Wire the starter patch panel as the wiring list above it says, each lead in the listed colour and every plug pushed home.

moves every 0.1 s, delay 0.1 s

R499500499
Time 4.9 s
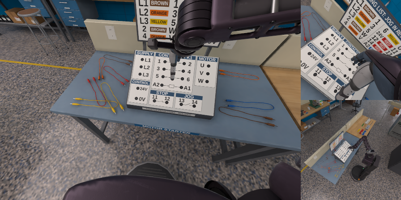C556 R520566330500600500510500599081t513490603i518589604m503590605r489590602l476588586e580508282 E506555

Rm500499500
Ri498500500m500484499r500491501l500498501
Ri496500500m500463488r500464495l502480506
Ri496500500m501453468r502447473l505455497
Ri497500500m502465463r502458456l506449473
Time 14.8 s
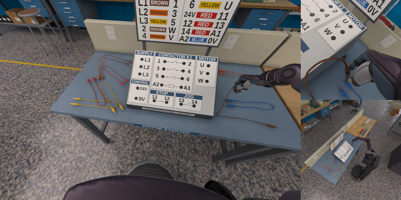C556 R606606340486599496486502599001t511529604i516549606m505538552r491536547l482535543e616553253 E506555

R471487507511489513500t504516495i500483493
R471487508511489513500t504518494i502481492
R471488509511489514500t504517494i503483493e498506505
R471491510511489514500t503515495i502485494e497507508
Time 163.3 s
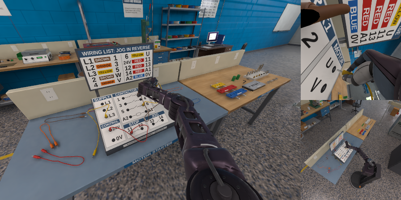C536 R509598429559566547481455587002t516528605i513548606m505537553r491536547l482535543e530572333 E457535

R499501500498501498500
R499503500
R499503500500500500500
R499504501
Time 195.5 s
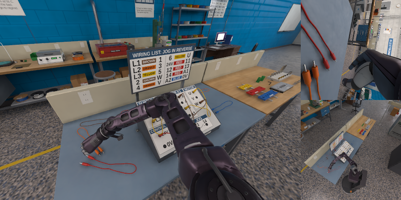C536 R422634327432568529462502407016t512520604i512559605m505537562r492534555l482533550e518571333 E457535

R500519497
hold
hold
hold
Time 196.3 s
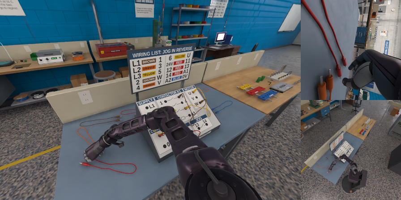C536 R422645325430567525464497407012t513522604i513556605m505537562r492534555l482533550e517584330 E457535

R500512499499500499500t500498501i500503501m500500501r500500501l500499501
R500511499i500503501
Rl500500501
R500502499
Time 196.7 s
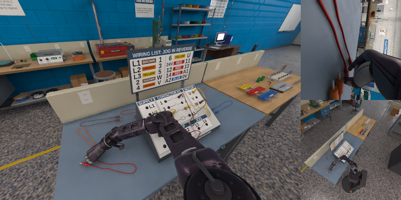C536 R421651325431568523464495407011t513523604i513556605m505537562r492534555l482532550e515588328 E457535

R500501499
Rt501505500i500494500
hold
Ri500493499
Rt502505500i501492499
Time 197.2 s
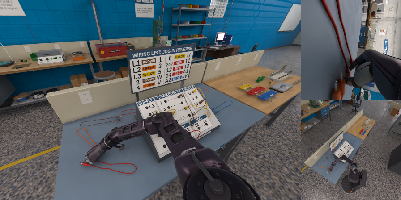C536 R421651325431568524464495407007t511525604i513553606m505537562r492534555l482533550e515588328 E457535

Rt502505500
R500501499500500500500t502501500i501497500
Rt502506498i501494498r500500499l500500499
Rt502511496i502489495m500500497r500500498l500500498
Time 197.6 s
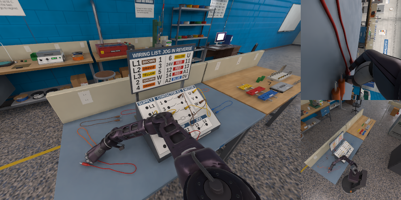C536 R421651325430568524464495407003t511527605i513550606m505537562r492534555l482533550e515589328 E457535

Rt502514495i502486494r500500497l501500498
Rl501500498
Rm500500497r500500498l501500498
Rr500500498
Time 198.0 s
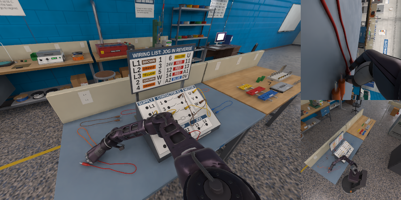C536 R421651325430568523464495407001t511529604i513549605m505537559r492534553l483533548e515589328 E457535

Rm500500497r500500498l500500498
hold
Rm500500498r500500498l500500498
Rt502509497i502489496
R500499499t501503499i501496499m500500501r500501500l501500500
Rt500499500i500501500m500500501r500500501l500500501
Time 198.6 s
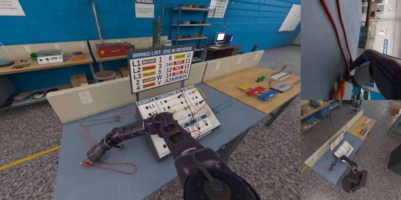C536 R421651325430568523464495407002t511529604i513549605m505537555r492533550l482533545e515589328 E457535

R500498499t500497500i500504500
R500498499t500496500i499505500
Rt500492500i499509500m500499502r500500502l500500501
Rt501494500i499506500m500499503r499500503l500500503
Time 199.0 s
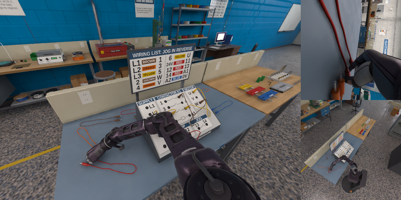C536 R421651325430568523464495407007t511526604i513553605m505537556r492533550l482533546e515588328 E457535

Rm500499503
Rt501499500m500499503r500501503l500500502
Rm500500502r500500502l500500501
R500498499m500500502l500500501
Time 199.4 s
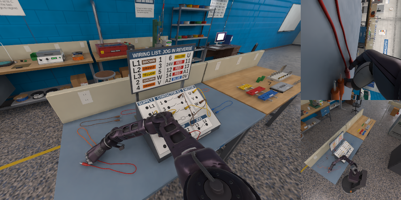C536 R421651325431568523464495407015t512520604i512559605m505535560r492534554l482533549e515588328 E457535

R500493499m500501501r500500501
R500487499m500501501
R501482498
R500481498
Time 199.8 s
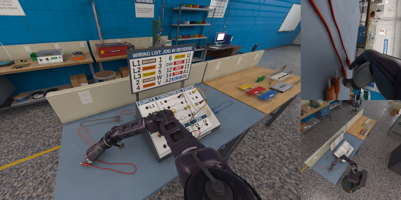C536 R422647325431568524464495407015t512520604i512559605m506536562r492534555l482533549e516586329 E457535

R500487498
hold
hold
hold
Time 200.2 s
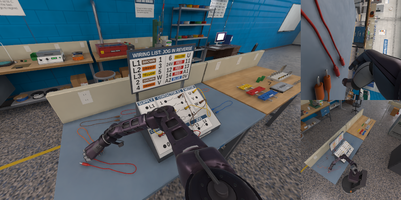C536 R422643325431568524464495407015t512520604i512559605m506536562r492534555l482533549e517582330 E457535

hold
R500507499500498500500i500499500
R500513500500495500500t501505499i501494499r500500499
R500515500t501500500i500499500r499500500
R500513499500498500500t501504499i501496499r500500499
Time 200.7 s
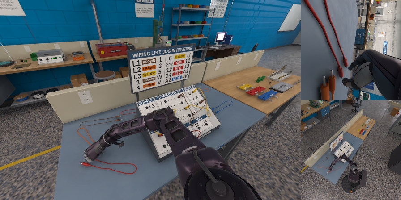C536 R422646325430568520468495405012t513522604i513556605m506536562r492534555l482533549e516585330 E457535

R500512498t500498500i500501500r500500501
R500510499t500503500i500496499r501500500
R500507499t500507499i501492498m500500498r500500498l501500498
Rt501511498i501488497m500500497
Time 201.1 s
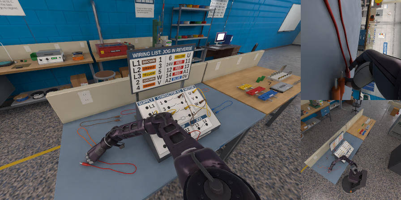C536 R422651325429568520468495405010t512523604i513554604m506536562r492534555l482533549e515589328 E457535

Rt501497501i499505501m500500501r500500501l500500501
Rt501497501i499505502
Rt502502500i500499500m500500501r500500501l500500501
Rt503509498i502490497m500500497r500500497l501500498
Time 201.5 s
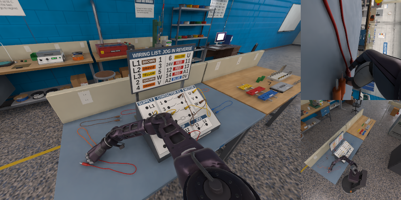C536 R422651325429568520468495405007t511526603i513554605m506536562r492534555l482533550e515589328 E457535

Rt503512497i502488496r500500497
Rm500500497
Rm500500497r500500498l500500498
Ri501491497r500500498
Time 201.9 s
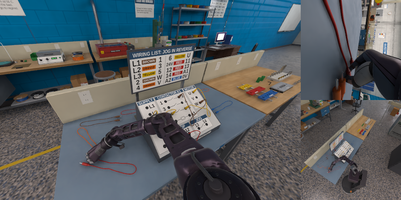C536 R421651325429568520468495405002t511529603i513550604m506537558r492534552l483533547e515589328 E457535

Rm500500497r500500498l500500498
Rr500500498l500501498
hold
R500495499499501500500t503514495i503485495m500501498r500501498l500501498
R502485499497504501500t503516494i503484494
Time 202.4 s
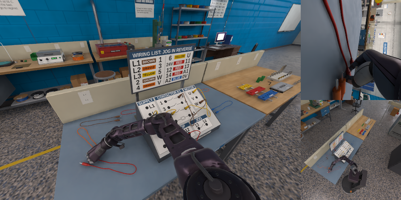C536 R422651325429568520468495405002t511529603i513550604m506537555r492534549l482534544e515589328 E457535

R503479500495509502500t502514495i502487495l500501499
R505481501493513503500t502508498i500493498m500501499r499501499l500501499
R506485502491516504500t502506499i500495499
R508488503490517505500
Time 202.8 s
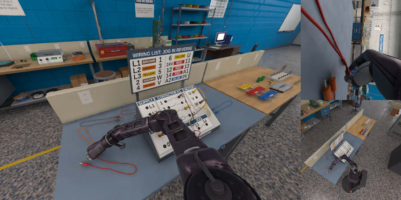C536 R423644326430568524456486411003t512529603i514549605m506538553r492535548l482535543e520586329 E457535

R509490504490517505500t501508498i501492497r500501499
R510492504490517505500i501491497
R511493505490517504500
R512494506490517504500
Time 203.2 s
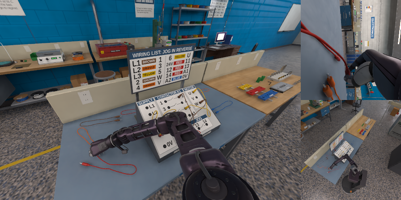C536 R427640328433567531437471428003t512529604i513549605m506538553r492536547l482535543e529589329 E457535

R512494506490517505500
R512494505490517505500
R511494505490517504500t501509497i502491497
R510494506490517504500t501508498
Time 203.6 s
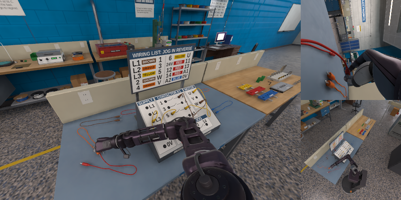C536 R432638331437569537424458450003t512529604i513549605m506538553r492536547l482535543e538593326 E457535

R511494506490517505500i501492498
R512494506491517505500
R512494506491517504500
R511494506490517504500
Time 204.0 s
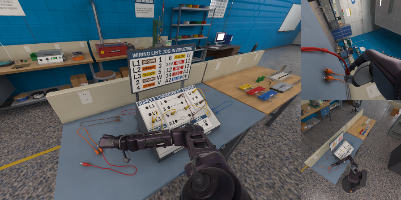C536 R437636335443571542418448476003t512529604i513550605m506538553r492536547l482535543e545599321 E457535

R508495505492513504500
R504497502
hold
hold
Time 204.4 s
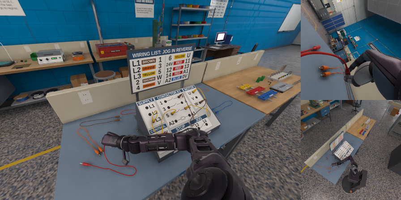C536 R440634337446572543418443493003t512529604i513550605m506538553r492536547l482535543e548603318 E457535

hold
hold
hold
R499501499
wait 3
R500497499
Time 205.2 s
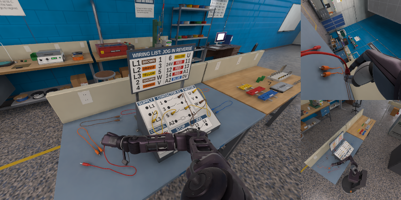C536 R440635337446572543418443493003t512529604i513550605m506538553r492536547l482535543e548603318 E457535

R499491499e500490501
R499482499t500508498i502491497e500481501
R499475499e500475501
R500472499e501474502
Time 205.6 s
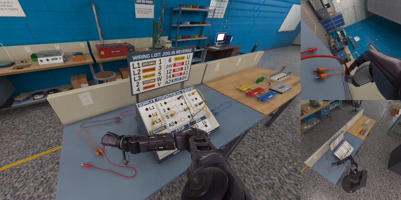C536 R440634337446572543418443493003t511528604i514549605m506538553r492536547l482535543e548604318 E457535

R500474499e501476501
R500478499e500479500
R499485499e499483497
R499493499
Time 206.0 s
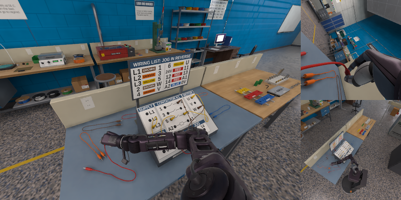C536 R440633337446572543418443493003t510528604i514549605m506538553r492536547l482535543e548603318 E457535

hold
hold
Rt502509497i500492497
hold
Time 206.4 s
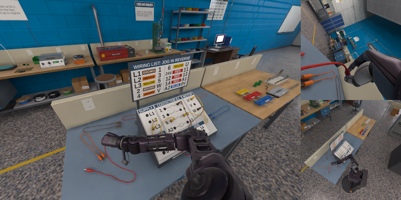C536 R440635337446572543418443493003t510528604i514549605m506538553r492536547l482535543e548603318 E457535

hold
hold
R514493496497503502500
R529487492493506505500
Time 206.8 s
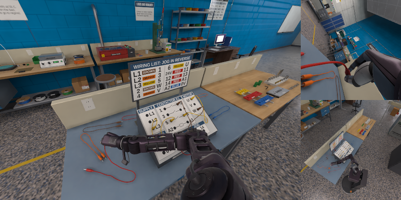C536 R440635336446572543418443493003t511528604i513549605m506538553r492536547l482535543e548603318 E457535

R543483488490507508500
R550481486489508509500t503511497i502490497
R553479486488509510500t503513496i502488496
R552479486488509510500t503515495i502486494
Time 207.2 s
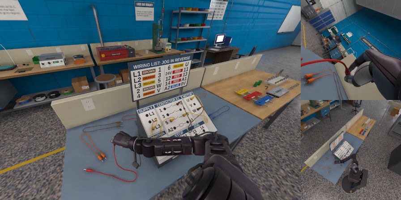C536 R458628332443572539425435510003t511529604i514549605m506538553r492536547l482535543e564601311 E457535

R550480487488508509500t503516494i502484493e547478468
R547482488489508509500t504519492i504482491e543478465
R547483488488508509500e541485452
R551484489487509510500e539493435
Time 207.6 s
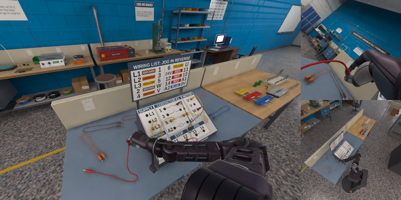C536 R478620327437570533436429530002t511529604i513548605m506538553r492536547l482535543e583593299 E457535

R555485491488509510500i503482492
R557487493488510509500
R558491497488510509500
R558495500487510510500
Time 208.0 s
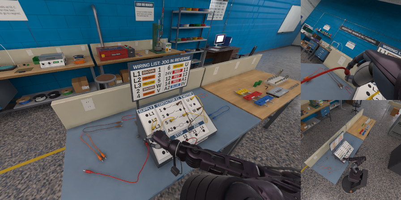C536 R500613324432568529450429549000t510531603i520547605m506538553r492536547l482535543e596590271 E457535

R559501504487509510500
R558505508487509510500t509516494i496483492e491507451
R555511513488509510500t511516494i496482491e490510468
R553516516487510510500
